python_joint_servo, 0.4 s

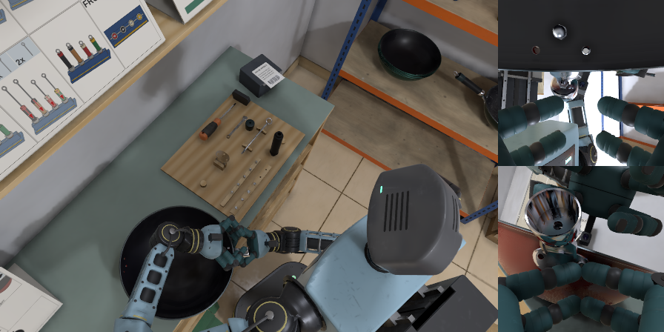R joints -16 2 -42 89 134 -40 -72, 304 169 62, 37 87 31, 83 -47 32, 0, tips 19 -7 109, 19 8 109, -19 6 110, -19 -7 113. L joints 67 76 -91 120 -39 68 -9, 272 134 129, -46 -77 -44, 86 -51 0, 26, tips 19 21 110, 19 -22 110, -19 -21 110, -19 22 110. Torso joints 726. Base. Camera 105 348 1090, 32 -34 -88, -60 -80 9
right.servo_j([-0.276, 0.032, -0.731, 1.550, 2.345, -0.694, -1.263])
right.gripper.move(0.000)
right.move_thumb(0.019, -0.007, 0.109)
right.move_index(0.019, 0.008, 0.109)
right.move_middle(-0.019, 0.006, 0.110)
right.move_ring(-0.019, -0.007, 0.113)
left.servo_j([1.165, 1.319, -1.592, 2.093, -0.684, 1.189, -0.166])
left.gripper.move(0.026)
left.move_thumb(0.019, 0.021, 0.110)
left.move_index(0.019, -0.022, 0.110)
left.move_middle(-0.019, -0.021, 0.110)
left.move_ring(-0.019, 0.022, 0.110)
torso.move(0.726)
base.move(0.000, 0.000, 0.000)

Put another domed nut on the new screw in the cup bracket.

right.servo_j([-0.276, 0.031, -0.732, 1.549, 2.344, -0.693, -1.264])
right.move_thumb(0.019, -0.005, 0.106)
right.move_index(0.019, 0.002, 0.105)
right.move_middle(-0.019, 0.004, 0.109)
right.move_ring(-0.019, -0.005, 0.111)
left.servo_j([1.394, 0.887, -1.617, 1.870, -0.968, 1.297, 0.085])
left.gripper.move(0.014)
left.move_thumb(0.019, 0.014, 0.107)
left.move_index(0.019, -0.013, 0.106)
left.move_middle(-0.019, -0.012, 0.106)
left.move_ring(-0.019, 0.013, 0.106)
